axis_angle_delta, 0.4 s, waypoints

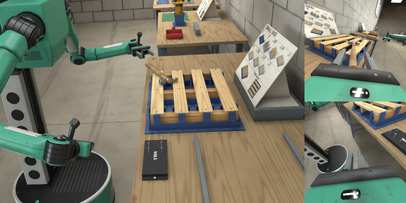R 346 -528 82, 23 86 -46, 97 -26 0, 14. L 537 281 150, 40 -92 1, -92 -40 0, 60. Base. Camera 647 -1528 749, -5 89 -45, 100 2 -6

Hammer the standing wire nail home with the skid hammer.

right position: 0.0 0.0 0.0
left position: 1.5 -3.2 -4.3; rotation: -0.59 0.74 0.32 2.8
base: 0.0 0.0 0.0
